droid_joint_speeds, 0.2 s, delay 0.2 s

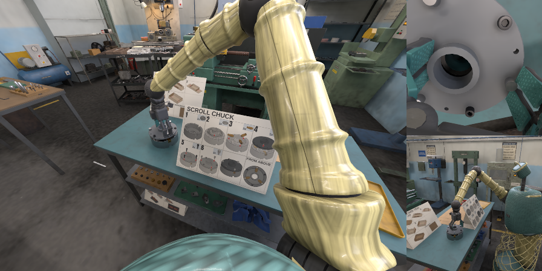R joints 134 11 34 95 -39 -53 -61, 772 -34 88, 1 0 -100, -97 -25 -1, 99. Torso joints 556. Base. Head -20 40. Camera 131 -30 554, 72 -27 -64, -35 -94 0

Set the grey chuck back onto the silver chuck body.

[-0.03, 0.01, 0.00, 0.01, -0.02, 0.04, -0.03, 0.20, 0.000, 0.000, 0.000, 0.00, 0.00, 0.00]
